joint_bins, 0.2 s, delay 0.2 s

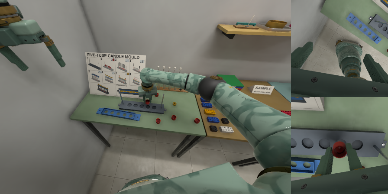R joints 78 19 -86 69 104 -99 85, 553 -117 871, 0 -2 -100, -6 -100 2, 29. L joints 123 41 -97 80 155 -131 87, 523 272 1201, 0 1 -100, 0 -100 -1, 110. Torso joints 343. Base. Camera 142 -16 1378, 66 -14 -74, -21 -98 0

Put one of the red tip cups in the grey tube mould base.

125 128 127 128 124 132 127 57 128 128 128 128 128 128 128 255 128 128 128 128
